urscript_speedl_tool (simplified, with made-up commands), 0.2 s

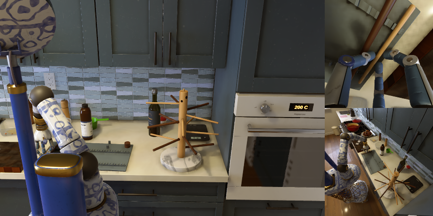R -629 879 1456, -5 100 1, -100 -5 5, 19, tips 0 -17 146, 16 9 147, -15 9 147. Base. Camera 906, 1 38 92, 100 -1 0

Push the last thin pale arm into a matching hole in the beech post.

speedl(in_tool([0.000, 0.000, 0.000, 0.00, 0.00, 0.00]), a=5)
rq_move(237)
set_thumb([0.000, 0.014, 0.001])
set_index([-0.012, -0.004, 0.000])
set_middle([0.010, -0.006, 0.001])
set_base([0.000, 0.000, 0.00])
